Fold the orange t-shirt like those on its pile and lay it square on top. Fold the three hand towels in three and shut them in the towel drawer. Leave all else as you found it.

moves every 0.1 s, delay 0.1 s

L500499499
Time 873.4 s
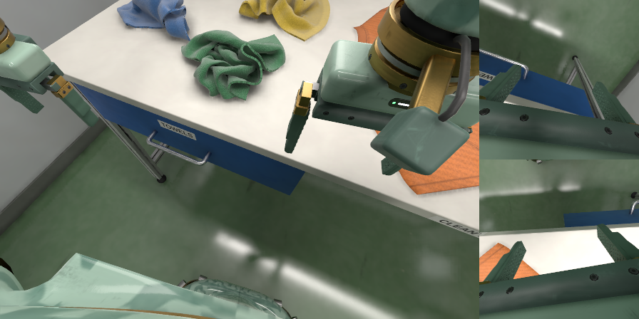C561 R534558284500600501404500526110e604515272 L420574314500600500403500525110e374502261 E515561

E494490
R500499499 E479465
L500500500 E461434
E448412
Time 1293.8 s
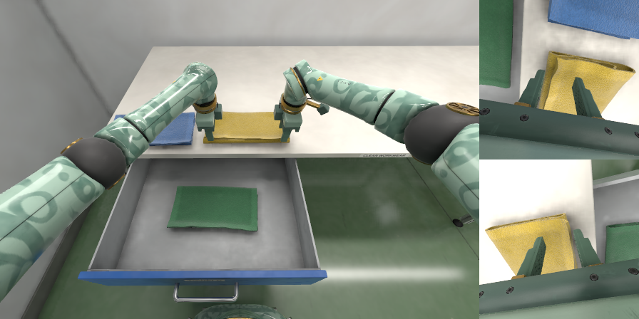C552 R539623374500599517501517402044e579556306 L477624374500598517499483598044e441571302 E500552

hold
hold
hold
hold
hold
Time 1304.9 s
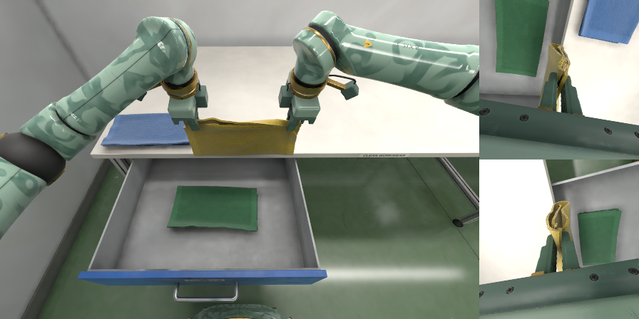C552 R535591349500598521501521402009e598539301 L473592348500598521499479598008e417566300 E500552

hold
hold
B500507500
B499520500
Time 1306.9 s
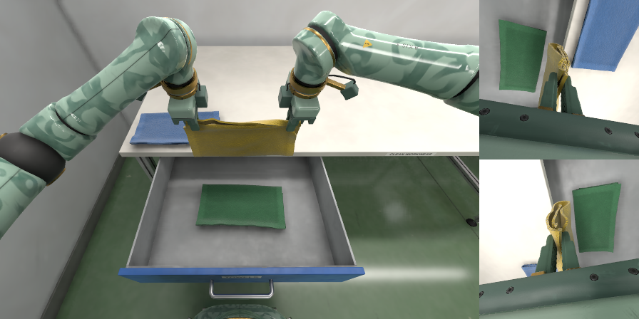C552 R535591349499598520501520402009e597539301 L473592348500598521499479598008e417566300 E500552

hold
hold
hold
hold
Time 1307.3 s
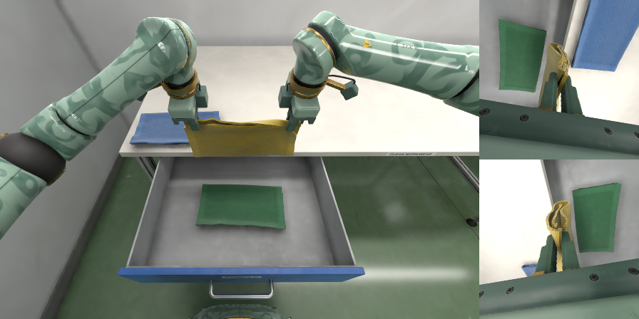C552 R535592349499598520501520402009e597539301 L473593348500598521499479598008e417566300 E500552

R500510498 L499510499
R500521498500501500500 L499521499
R500527498 L499526500500501500500
R501526498501501500500 L499525500
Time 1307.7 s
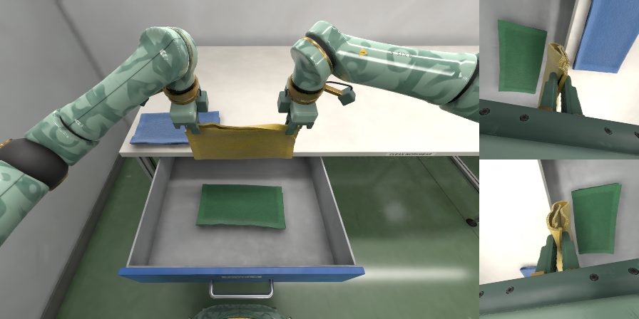C552 R535597349500598520501520402009e597544301 L473598348500598520499480598008e418571297 E500552

R501526497501501500500 L499526499
R501525497 L499525499501501501500e504520490
R500526497501501500500 L499526500e505520490
R500527497501502500500 L499526500e504518490
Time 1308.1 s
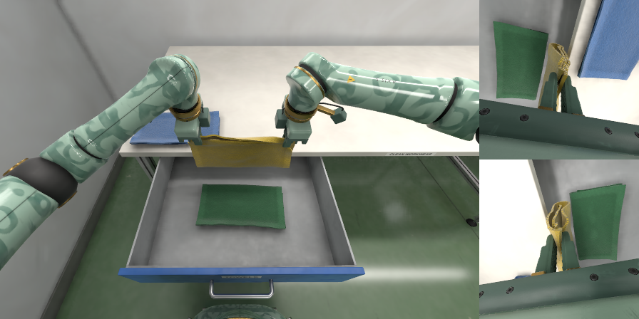C552 R535609348500598520500520402009e597550300 L473609348501598521501479598008e419579293 E500552

R501525499 L499525500
R501524500 L499524501
R501524501 L499524501
R500525501 L499524501
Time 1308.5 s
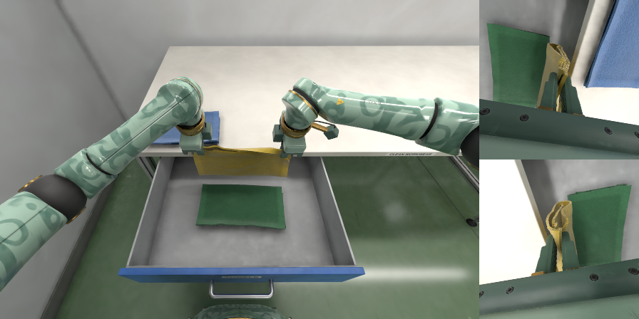C552 R535620348500598521499521402009e596556300 L473620349500598521501479598008e421585290 E500552

R500524501 L499524501
R501522500 L499523500
R501514500 L500514500
hold
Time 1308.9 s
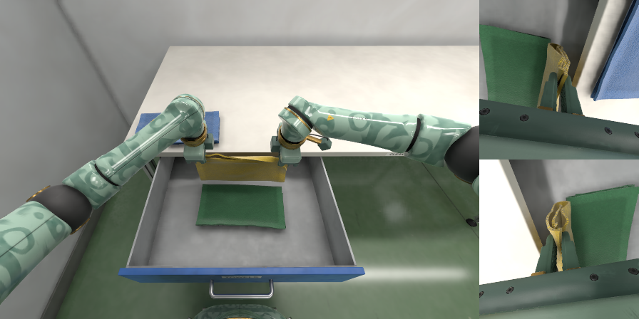C552 R535629348500598521499521402009e595562299 L473630349500598521501479598008e422588288 E500552

hold
hold
R500504498 L499504498500500500500
R500509496 L499509496
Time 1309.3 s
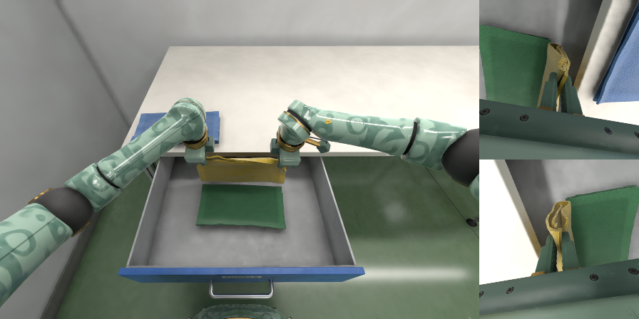C552 R535630348500598521499521402009e595562299 L473631349500598521501479598008e422589287 E500552

R500512496 L499512496
R501511495 L499512495
R501512491 L499512491
R501513487 L499512487
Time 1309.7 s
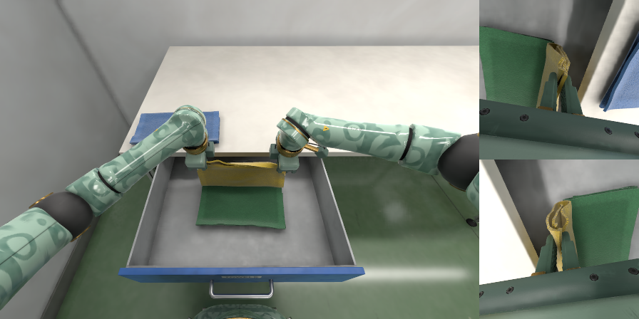C552 R535635346500598521499521402009e595565297 L473636347501598521501479598008e421591285 E500552

R500513485 L499512485
R500513484 L499513485
R500511486 L499512485
R500511486 L499511486
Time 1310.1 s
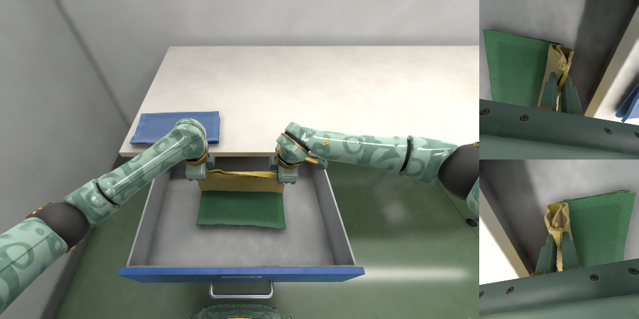C552 R535641340500598521499521402009e596568295 L473641341501598521501479598008e419594281 E500552

R500511486 L499510487
R501511486 L499510487
R501510487 L499511486
R500510487 L499511486
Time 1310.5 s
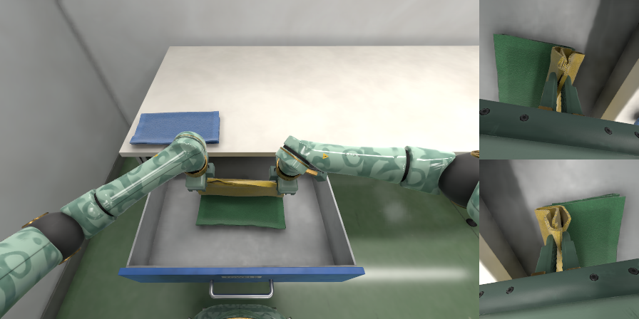C552 R535645334500598521499521402009e598571293 L472646336501598521502479598008e417597277 E500552

R500511487 L499511486
R500511486 L499510487
R501510487e501503498 L499510487
R501510486499500500500 L499510487
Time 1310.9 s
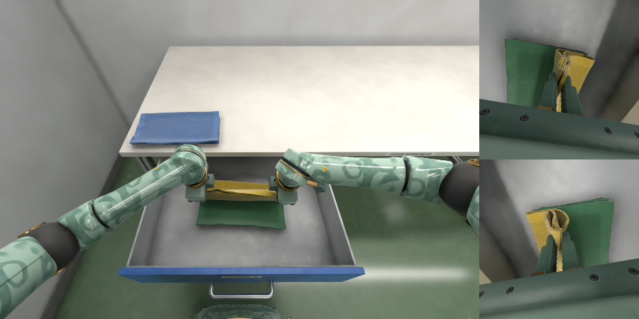C552 R535650329500598521499521402009e598574292 L472651330501598521502479598008e415599273 E500552

R500510487 L499511487499500500500
R500511486499501500500 L499511487
R500510487 L499510487499500501500
R500510487499500500500 L499510487
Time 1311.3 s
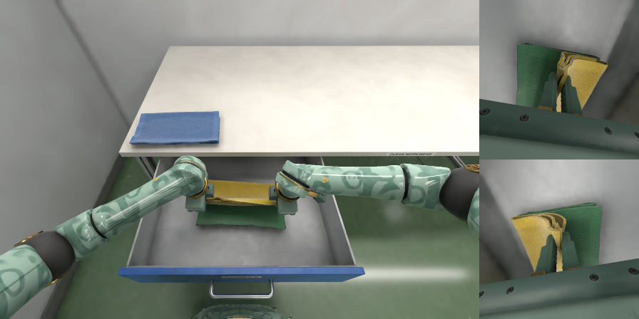C552 R535655324500598520498520402009e599576290 L472655324501598520502480598008e414601270 E500552

R501506492 L499506492
hold
hold
hold
